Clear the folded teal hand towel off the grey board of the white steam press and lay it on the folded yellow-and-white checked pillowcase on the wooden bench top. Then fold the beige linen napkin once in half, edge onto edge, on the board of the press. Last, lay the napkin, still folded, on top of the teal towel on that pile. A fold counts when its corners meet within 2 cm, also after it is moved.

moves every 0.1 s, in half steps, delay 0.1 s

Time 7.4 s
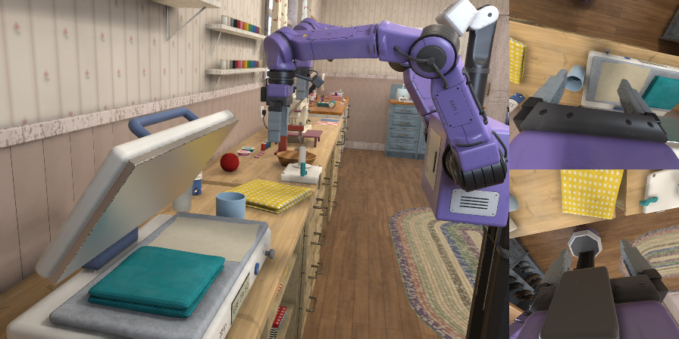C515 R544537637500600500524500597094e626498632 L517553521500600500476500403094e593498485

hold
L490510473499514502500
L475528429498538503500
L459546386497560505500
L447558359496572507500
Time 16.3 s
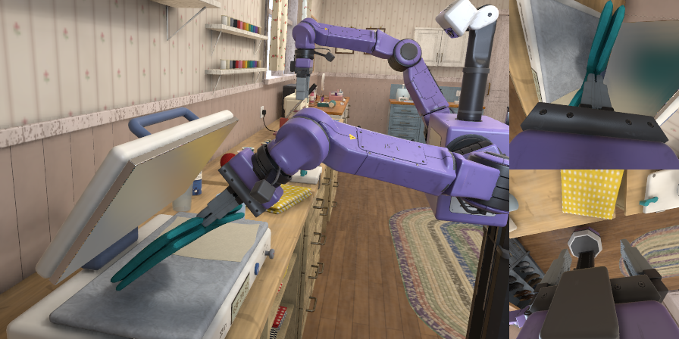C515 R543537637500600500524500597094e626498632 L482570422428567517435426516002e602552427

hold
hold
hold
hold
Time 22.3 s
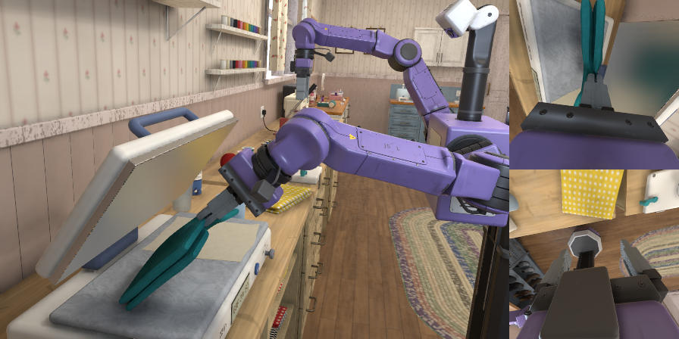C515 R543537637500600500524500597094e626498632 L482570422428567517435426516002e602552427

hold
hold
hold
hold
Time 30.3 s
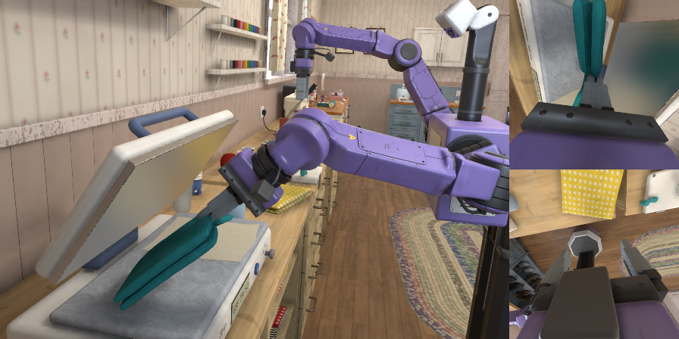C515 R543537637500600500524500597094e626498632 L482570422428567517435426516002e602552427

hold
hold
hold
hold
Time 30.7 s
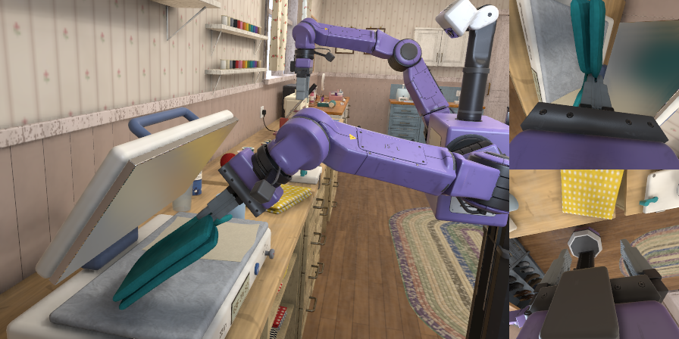C515 R543537637500600500524500597094e626498632 L482570422428567517435426516002e602552427

hold
hold
hold
hold
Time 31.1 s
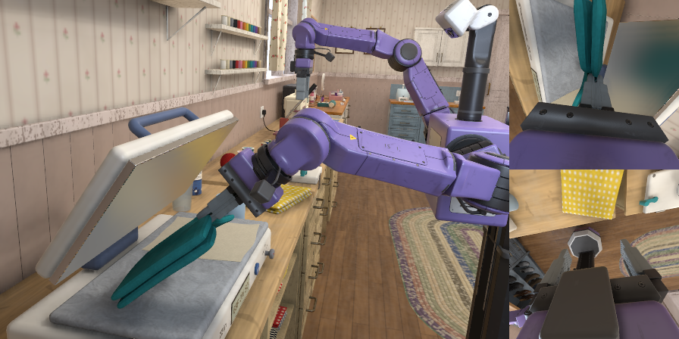C515 R543537637500600500524500597094e626498632 L482570422428567518435426516002e602552427

hold
hold
hold
hold
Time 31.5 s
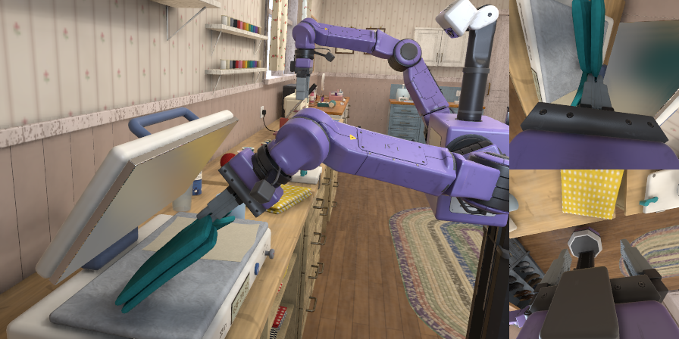C515 R543537637500600500524500597094e626498632 L482570422428567517435426516002e602552427

hold
hold
hold
hold
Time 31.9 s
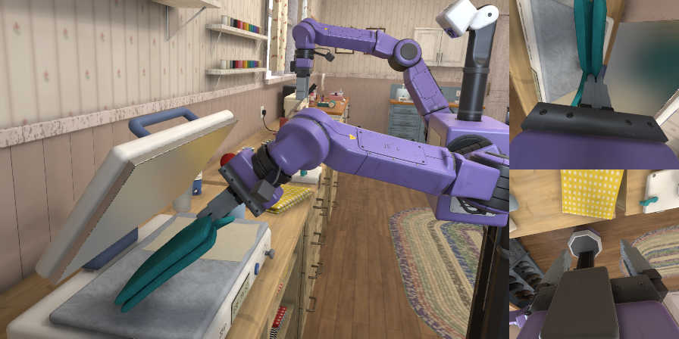C515 R543537637500600500524500597094e626498632 L482570422428567517435426516002e602552427

hold
hold
hold
hold
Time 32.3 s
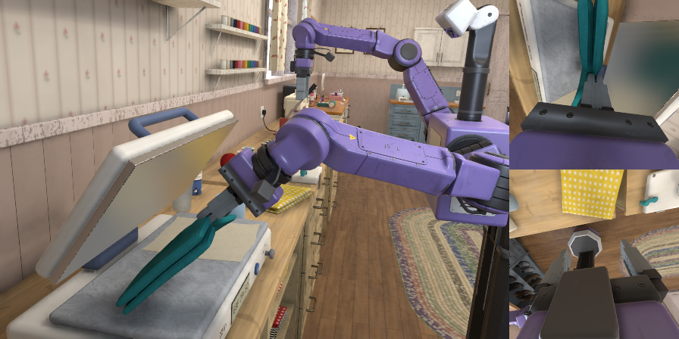C515 R543537637500600500524500597094e626498632 L482570422428567517435426516002e602552427

hold
hold
hold
hold
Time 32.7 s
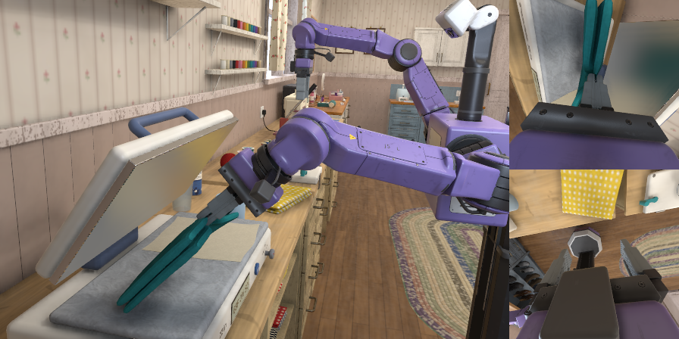C515 R543537637500600500524500597094e626498632 L482570422428567517435426516002e602552427

hold
hold
hold
hold
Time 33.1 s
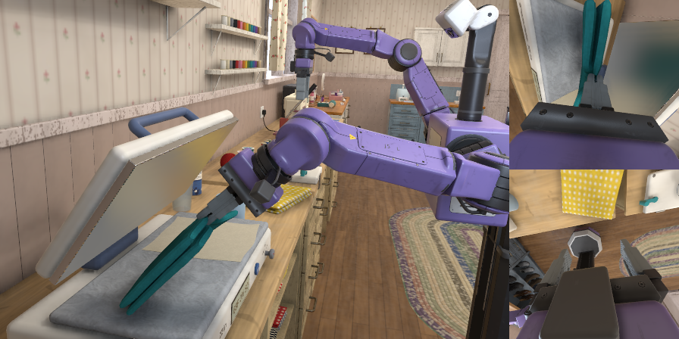C515 R543537637500600500524500597094e626498632 L482570422428567517435426516002e602552427

hold
hold
hold
hold
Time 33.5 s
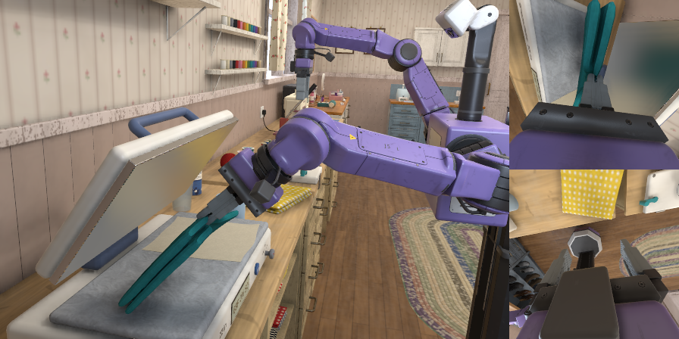C515 R543537637500600500524500597094e626498632 L482570422428567517435426516002e602552427

hold
hold
hold
hold
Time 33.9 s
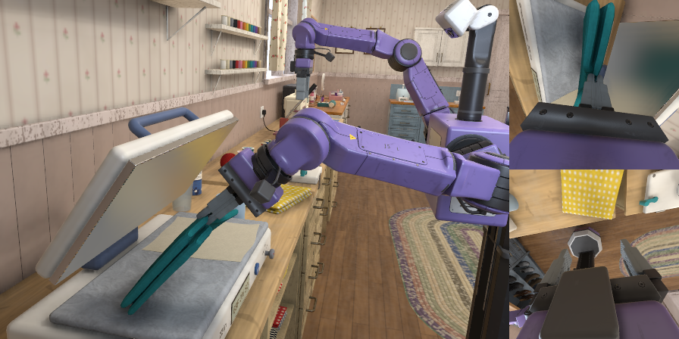C515 R543537637500600500524500597094e626498632 L482570422428567517435426516002e602552427

hold
hold
hold
hold
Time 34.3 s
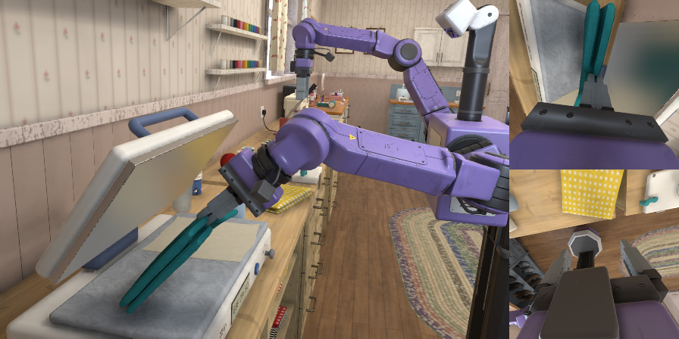C515 R543537637500600500524500597094e626498632 L482570422428567517435426516002e602552427

hold
hold
hold
hold
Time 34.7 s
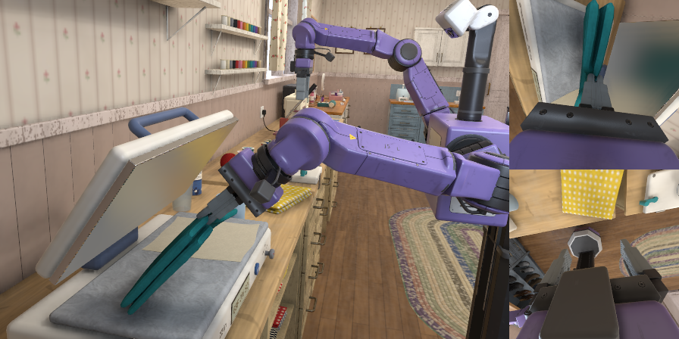C515 R543537637500600500524500597094e626498632 L482570422428567517435426516002e602552427

hold
hold
hold
hold
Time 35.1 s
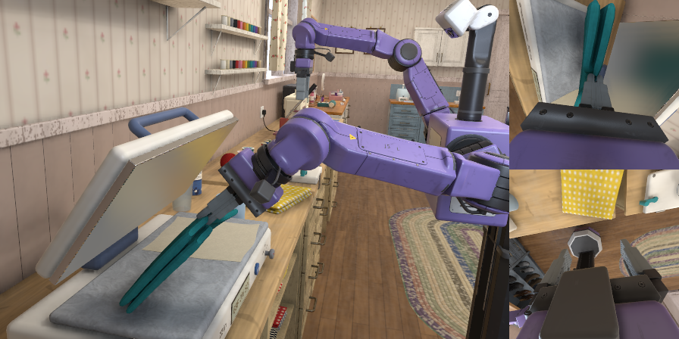C515 R543537637500600500524500597094e626498632 L482570422428567517435426516002e602552427

hold
hold
hold
hold
hold
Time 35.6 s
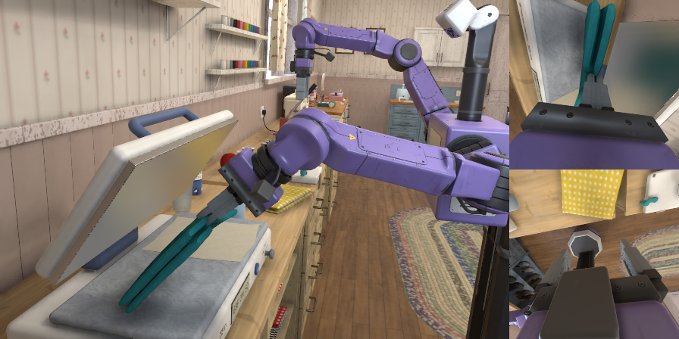C515 R543537637500600500524500597094e626498632 L482570422428567517435426516002e602552427

hold
hold
hold
hold
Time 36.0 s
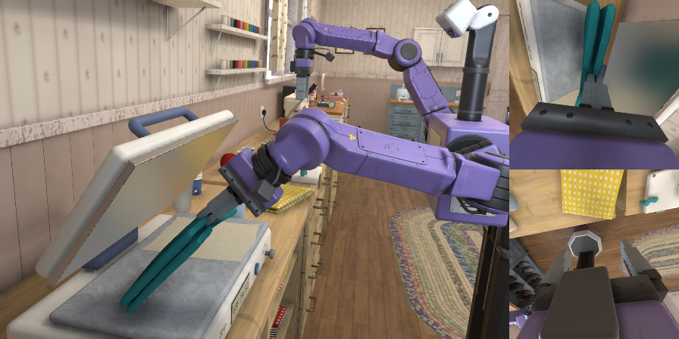C515 R543537637500600500524500597094e626498632 L482570422428567517435426516002e602552427

hold
hold
hold
hold
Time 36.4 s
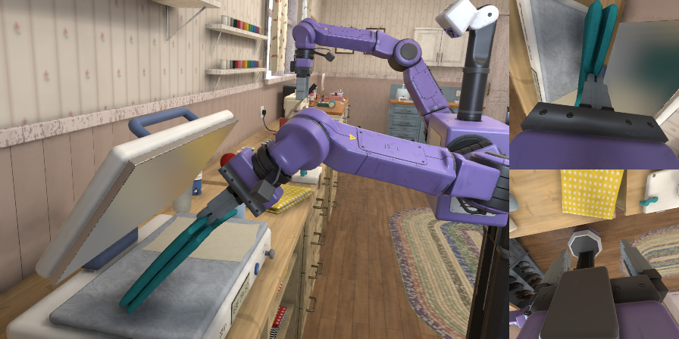C515 R543537637500600500524500597094e626498632 L482570422428567517435426516002e602552427

hold
hold
hold
hold
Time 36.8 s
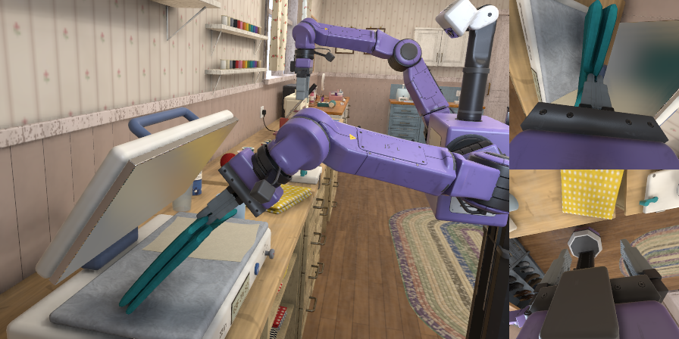C515 R543537637500600500524500597094e626498632 L482570422428567517435426516002e602552427

hold
hold
hold
hold
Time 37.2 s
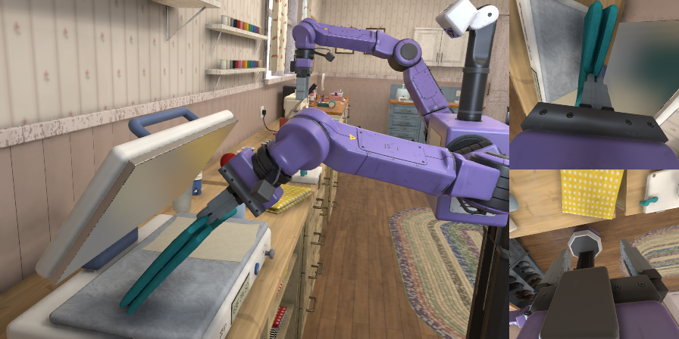C515 R543537637500600500524500597094e626498632 L482570422428567517435426516002e602552427

hold
hold
hold
hold
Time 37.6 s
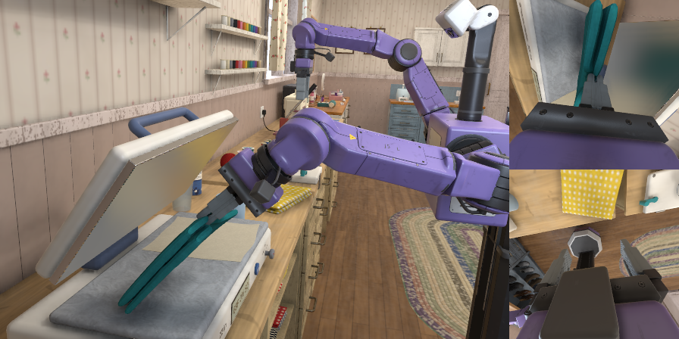C515 R543537637500600500524500597094e626498632 L482570422428567517435426516002e602552427

hold
hold
hold
hold
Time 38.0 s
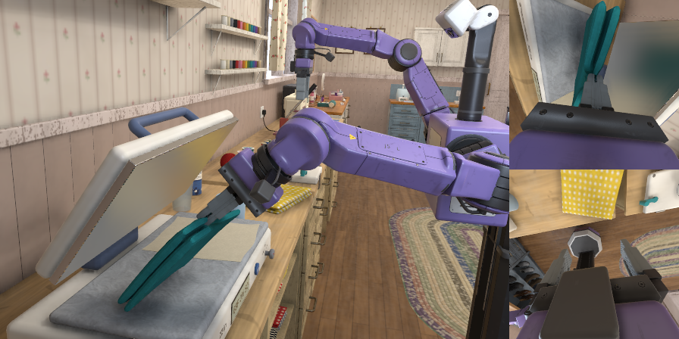C515 R543537637500600500524500597094e626498632 L482570422428567517435426516002e602552427

hold
hold
hold
hold
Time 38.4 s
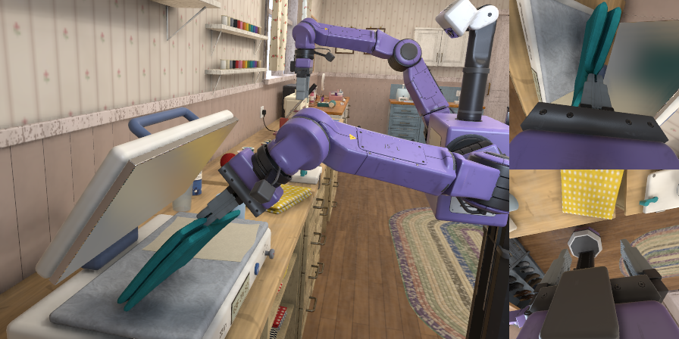C515 R543537637500600500524500597094e626498632 L482570422428567517435426516002e602552427

hold
hold
hold
hold
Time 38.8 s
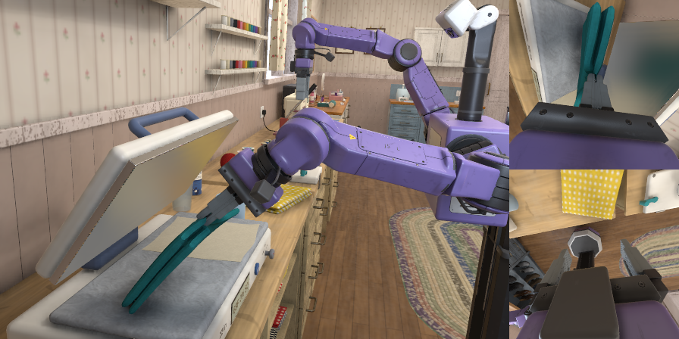C515 R543537637500600500524500597094e626498632 L482570422428567517435426516002e602552427

hold
hold
hold
hold
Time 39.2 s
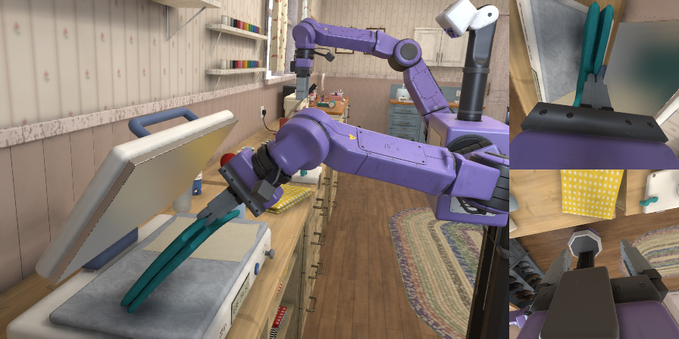C515 R543537637500600500524500597094e626498632 L482570422428567517435426516002e602552427

hold
hold
hold
hold
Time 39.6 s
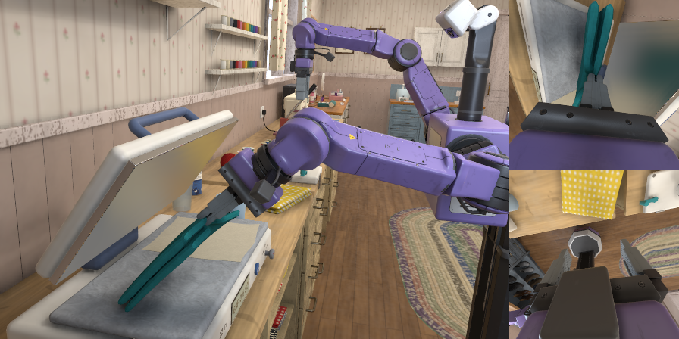C515 R543537637500600500524500597094e626498632 L482570422428567517435426516002e602552427

hold
hold
hold
hold
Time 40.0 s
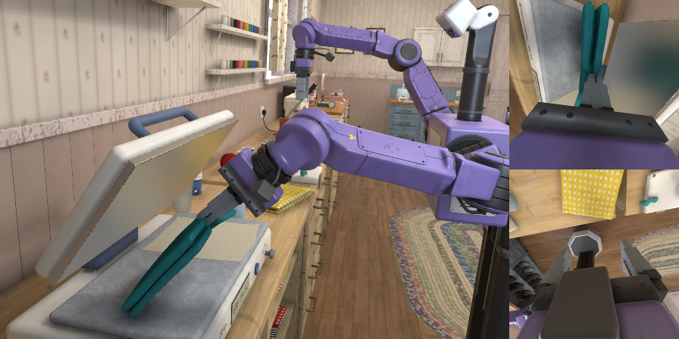C515 R543537637500600500524500597094e626498632 L482570422428567517435426516001e602552427

hold
hold
hold
hold
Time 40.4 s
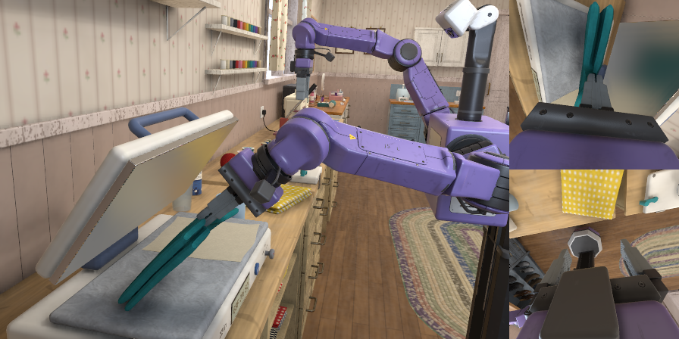C515 R543537637500600500524500597094e626498632 L482570422428567517435426516002e602552427

hold
hold
hold
hold
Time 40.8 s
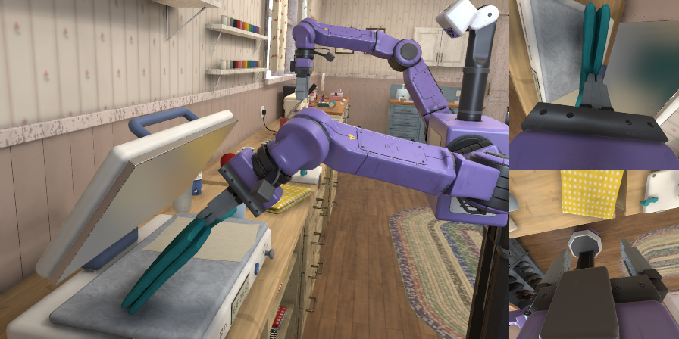C515 R543537637500600500524500597094e626498632 L482570422428567517435426516002e602552427

hold
hold
hold
hold
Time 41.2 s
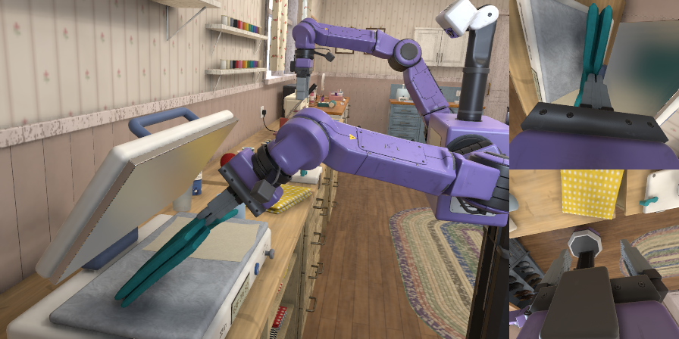C515 R543537637500600500524500597094e626498632 L482570422428567517435426516001e602552427

hold
hold
hold
hold
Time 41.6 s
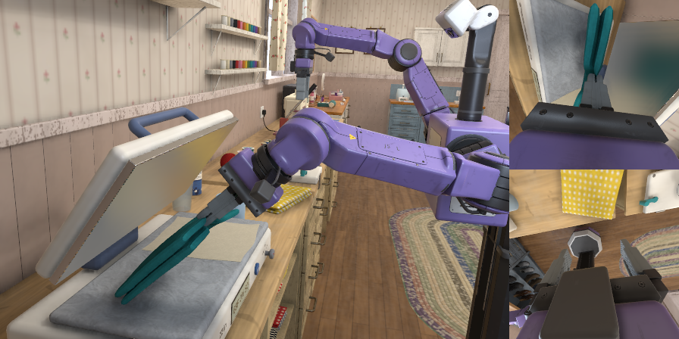C515 R543537637500600500524500597094e626498632 L482570422428567517435426516002e602552427

hold
hold
hold
hold
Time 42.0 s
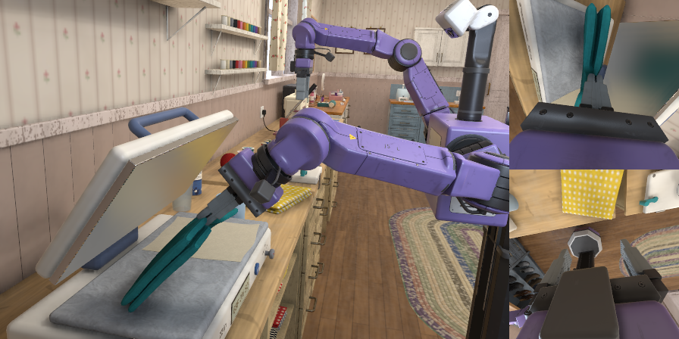C515 R543537637500600500524500597094e626498632 L482570422428567517435426516002e602552427

hold
hold
hold
hold
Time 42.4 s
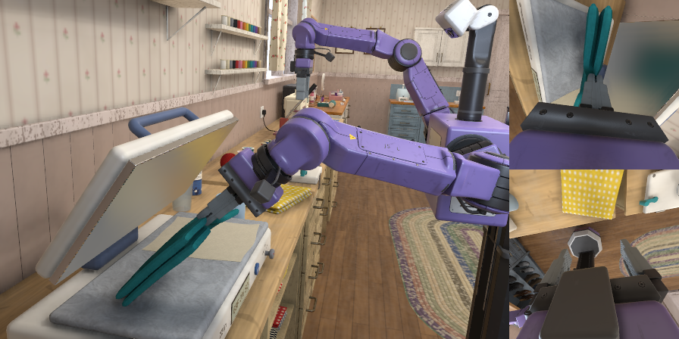C515 R543537637500600500524500597094e626498632 L482570422428567517435426516002e602552427

hold
hold
hold
hold
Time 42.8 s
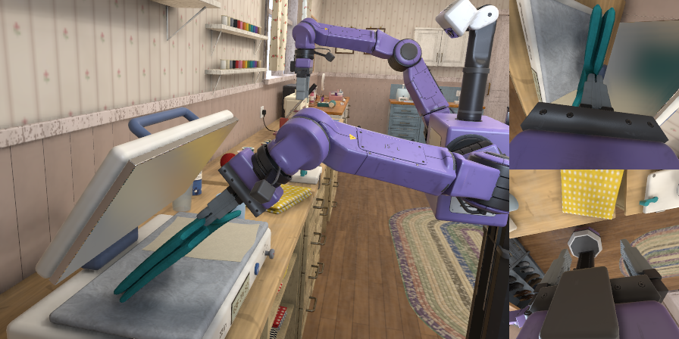C515 R543537637500600500524500597094e626498632 L482570422428567517435426516002e602552427

hold
hold
hold
hold
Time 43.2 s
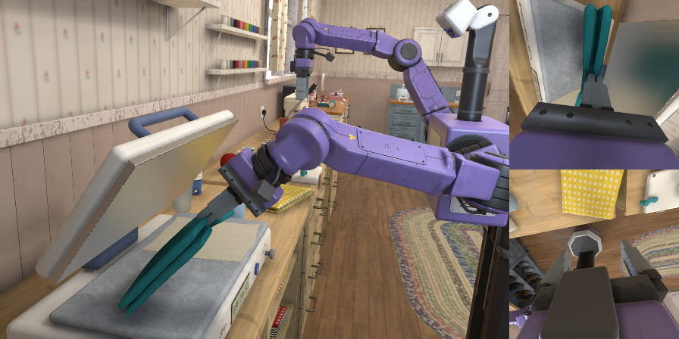C515 R543537637500600500524500597094e626498632 L482570422428567517435426516001e602552427

hold
hold
hold
hold
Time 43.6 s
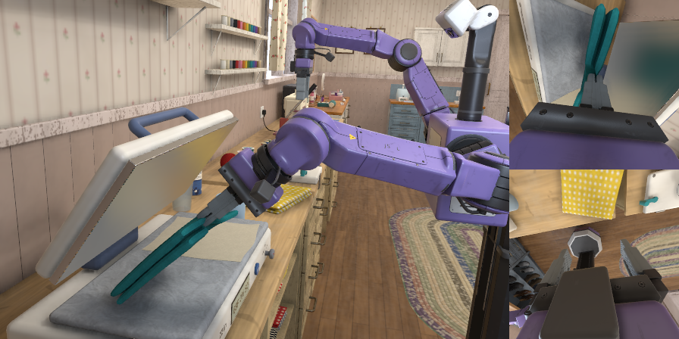C515 R543537637500600500524500597094e626498632 L482570422428567517435426516001e602552427

hold
hold
hold
hold
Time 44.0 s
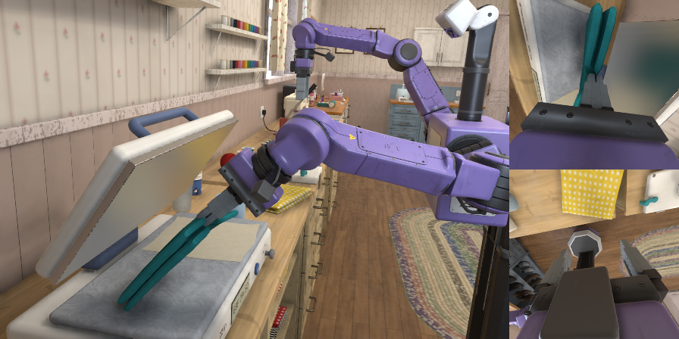C515 R543537637500600500524500597094e626498632 L482570422428567517435426516001e602552427

hold
hold
hold
hold
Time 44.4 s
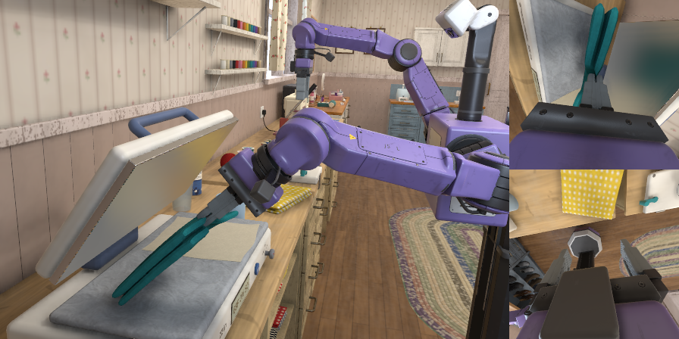C515 R543537637500600500524500597094e626498632 L482570422428567517435426516001e602552427

hold
hold
hold
hold
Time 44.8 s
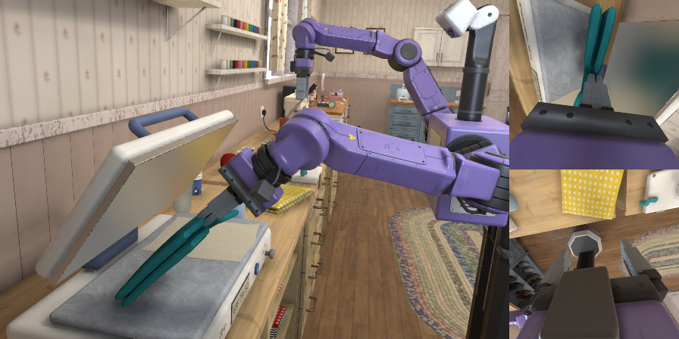C515 R543537637500600500524500597094e626498632 L482570422428567517435426516001e602552427

hold
hold
hold
hold
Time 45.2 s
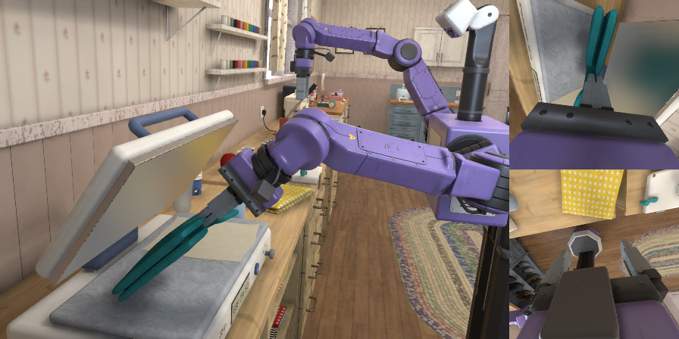C515 R543537637500600500524500597094e626498632 L482570422428567517435426516001e602552427

hold
hold
hold
hold
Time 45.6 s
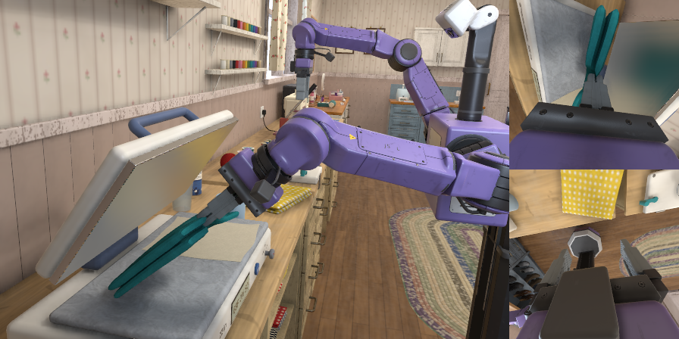C515 R543537637500600500524500597094e626498632 L482570422428567517435426516002e602552427

hold
R534500530 L515484521
R564500557 L530470544
R592498584 L541456571
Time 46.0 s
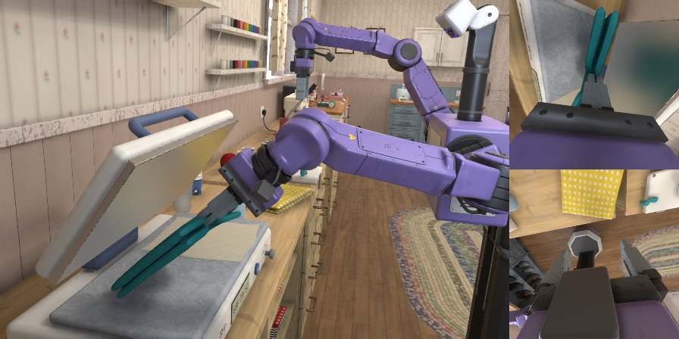C515 R545537638500600500524500597094e629497634 L482570423428567517435426516002e603553426

R606498595 L548446594
R608500596 L545448611
R603502592e596524600 L542454621502504501500
R601502589e591564644 L540460631502506501500
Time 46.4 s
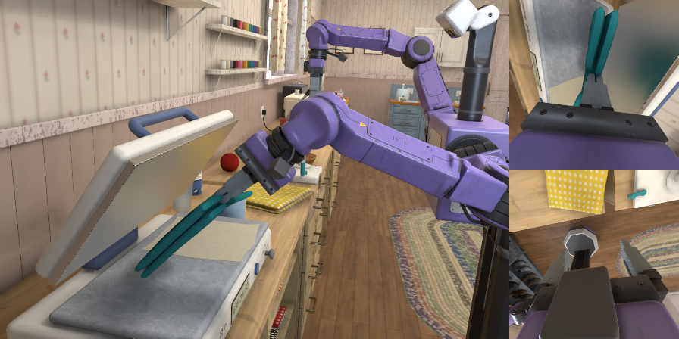C515 R560537652499600500524500597094e644495643 L489563436428567517435426516002e606558425

R601500591e583602669 L540464643502510501500
R604500598e573622658 L543468657500516500500
R605498601e561624630 L544474667500520500500
R582498577e544598590 L545482670500524500500
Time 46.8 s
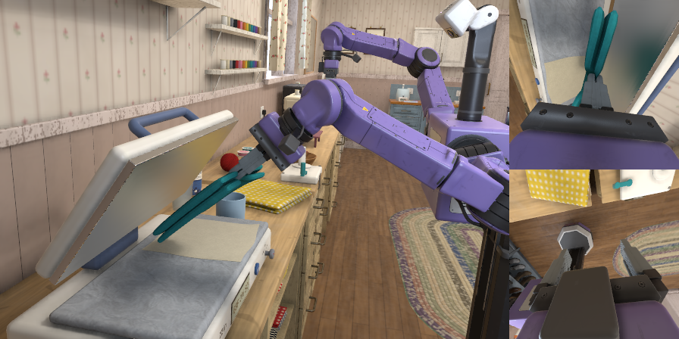C515 R573537664500600500523500597094e654506662 L494558455428567520436425518001e606558425

R550498544 L542488670500526500500e481466508
R522500518 L541490672500530500500
L538494673502532501500
L534496677502534501500
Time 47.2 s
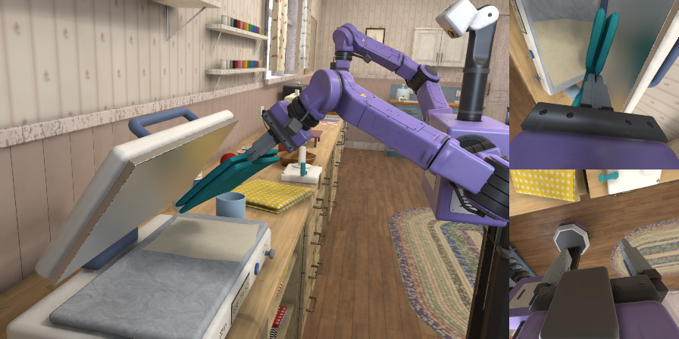C515 R583537673499600500523500597094e659518673 L500555480431567528438426526001e604553426

L531496677502536501500
L527498680502536501500
L525500679502538501500
L523502679502540501500
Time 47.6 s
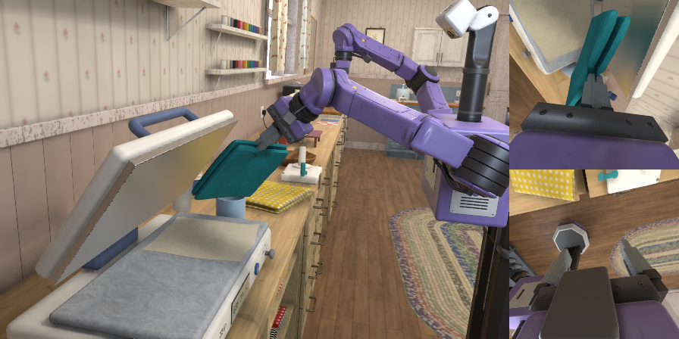C515 R583537673500600500524500597094e659518673 L505555506437567540444426537001e598544430

L523502679502540501500
L521500678502540501500
L521500678502540501500
L521502678502540501500
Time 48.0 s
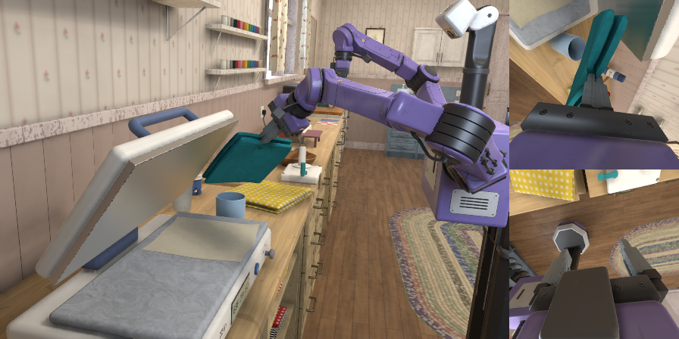C515 R583537673500600500524500597094e659518673 L508556533447567551452426547001e589532440

L520506676502538501500e428464604
L520512673502534501500e431474608
L520520668502530501500e435484612
L518530665502524501500e441488617
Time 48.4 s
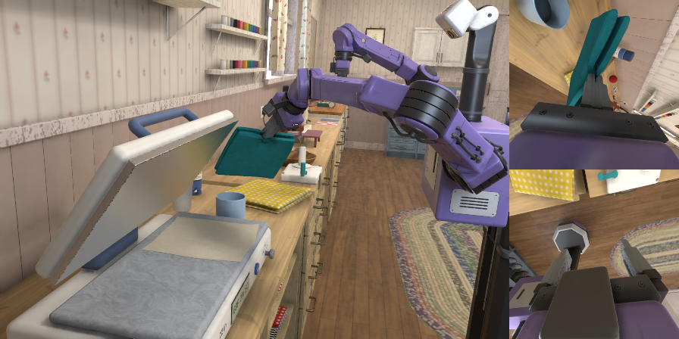C515 R583537674500600500524500597094e659518673 L511557560458568561462426556001e579525455

L518538660502518501500e449492619
L515546656502514501500
L516552652503510502500
L514554651503510502500
